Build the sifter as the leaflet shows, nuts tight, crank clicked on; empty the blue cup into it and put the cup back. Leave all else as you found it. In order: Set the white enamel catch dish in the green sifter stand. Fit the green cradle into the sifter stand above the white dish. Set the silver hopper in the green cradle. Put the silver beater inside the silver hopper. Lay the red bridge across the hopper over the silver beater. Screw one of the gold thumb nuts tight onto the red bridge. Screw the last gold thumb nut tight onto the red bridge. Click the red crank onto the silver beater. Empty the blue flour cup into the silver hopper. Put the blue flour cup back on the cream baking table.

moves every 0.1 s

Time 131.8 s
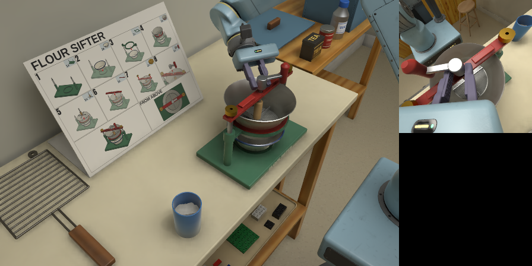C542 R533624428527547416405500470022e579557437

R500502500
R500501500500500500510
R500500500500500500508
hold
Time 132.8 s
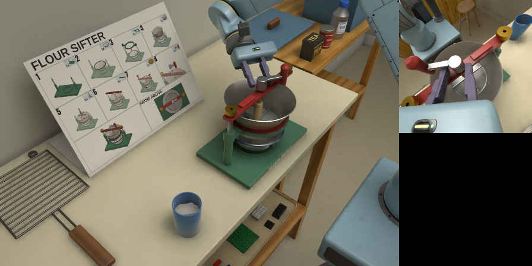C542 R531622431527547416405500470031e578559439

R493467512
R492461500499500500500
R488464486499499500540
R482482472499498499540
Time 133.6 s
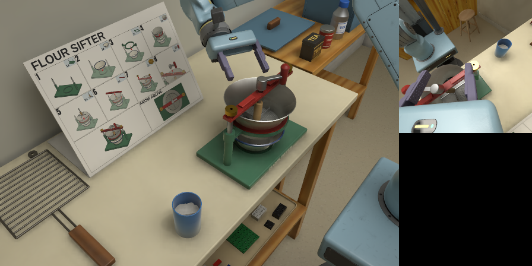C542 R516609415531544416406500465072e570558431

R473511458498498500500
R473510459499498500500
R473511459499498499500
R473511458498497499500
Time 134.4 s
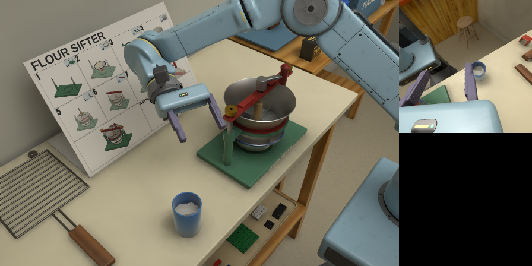C542 R491619379539538416409500458072e546570414

R477521464499498500500
R483530474499499500500
R489537485499499500500
R495539495499500500500
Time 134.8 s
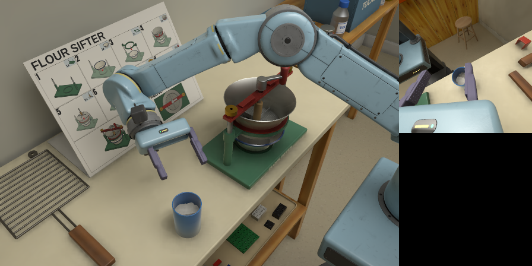C542 R483631367541537417410500456072e537581408

R499538498
R501530500
R500519501
R500510501
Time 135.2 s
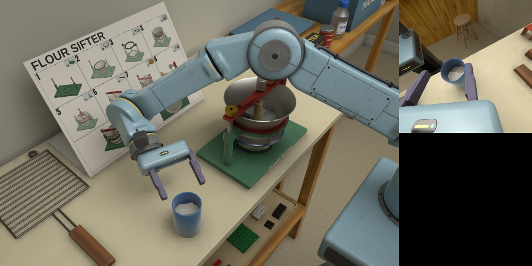C542 R483644367541536416410500456072e533588408

hold
hold
R501505498
R502512495
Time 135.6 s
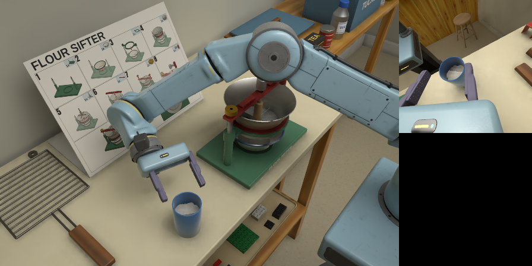C542 R483645367541536416410500456072e533589408

R503519492
R504523491
R505525492
R506523493
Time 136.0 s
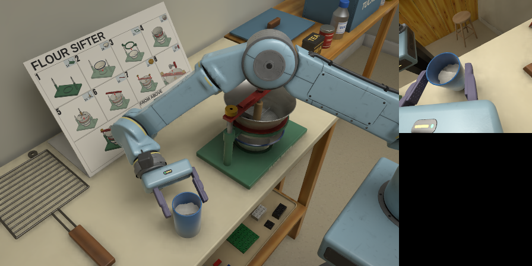C542 R484655363541536416410500456072e531592407

R506518495
R505510498500500500482
R504505500
hold
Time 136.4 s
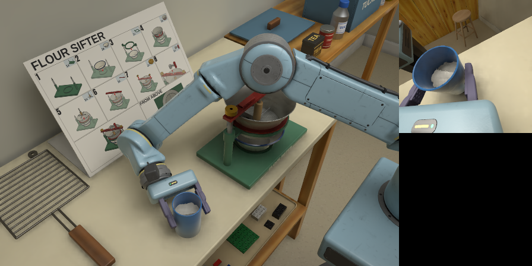C542 R486660362541536416410500456061e531594407

R501500501
hold
hold
R500500500501500500494
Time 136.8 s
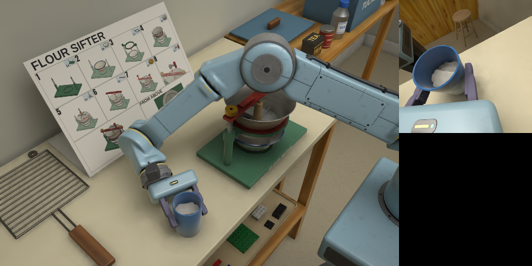C542 R487660362541536416410500456058e531594407

hold
R500500500500500500500
hold
hold
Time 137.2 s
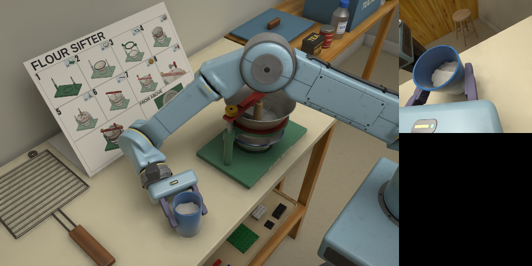C542 R487660362541536416410500456057e531593407

R500491501
R499481504
R497474517499502502500
R495471532499503503500
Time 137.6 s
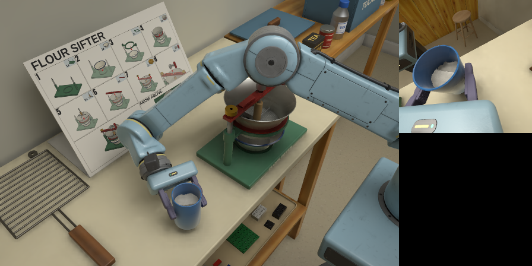C542 R486654365539537416410498457057e533589409

R495471542499504504500
R494472545498504504500
R495472546498504504500
R497472546498505504500
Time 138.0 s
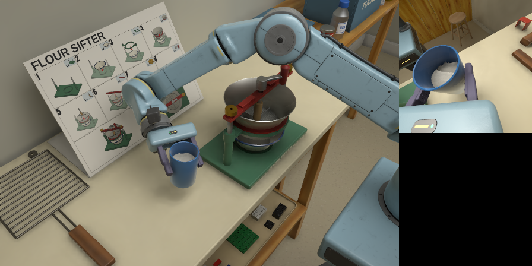C542 R484641384532537413408492463057e539585419

R501471547498505504500
R505472547498505505500
R510472545498504505500
R514472543499504504500
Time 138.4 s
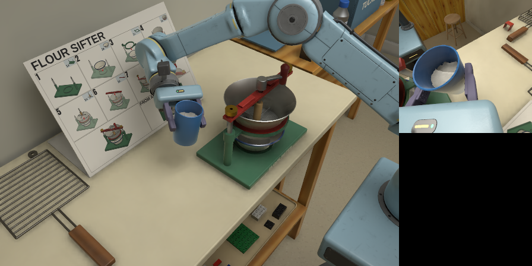C542 R487629404523537410406485470057e548580429

R517472543499504504500
R519473541498504504500
R520474540498504504500
R518477536498504504500
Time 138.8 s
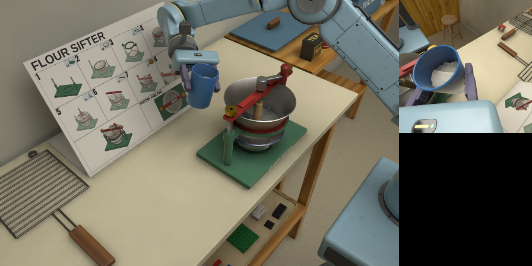C542 R496617423515537408405478476057e559575438

R514483527499503503500
R509490516
R503496507
R501499502500501500500
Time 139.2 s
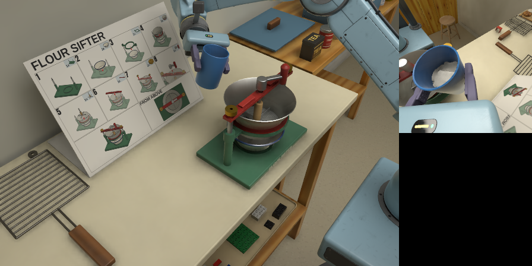C542 R500612431511536408405475479057e564573442

hold
R500500500500500500500
hold
hold
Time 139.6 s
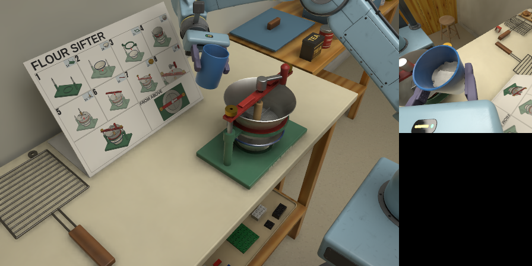C542 R500612431511536407405475479057e564573442

hold
R501498498499498505500
R501497496497496511500
R502496494496493518500
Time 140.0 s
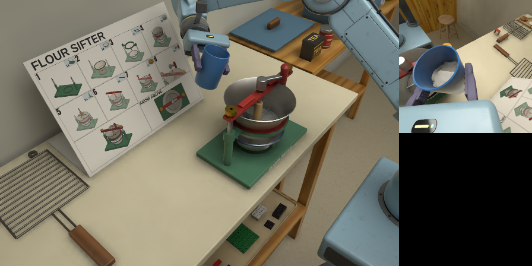C542 R500611430511535407408467477057e565573443

R503496492495490525500
R507495491494489530500
R510497492493489532500
R512500493493489533500
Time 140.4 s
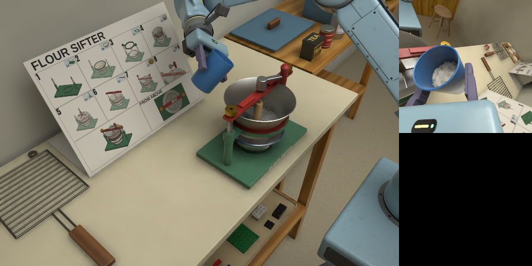C542 R503610426511533406435431468057e570572446

R514503494492489534500
R516505496492489533500
R516506499492490530500
R515505500493492527500
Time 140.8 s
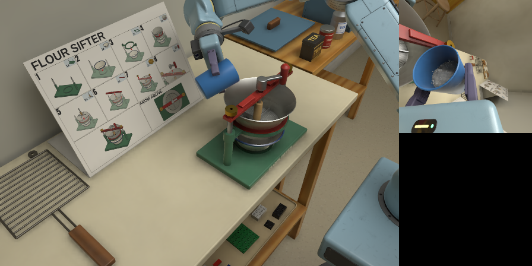C542 R509612424511528405482406470057e578574453

R515503501493494524500
R513501501494495520500
R511500502495495518500
R509498502496496515500
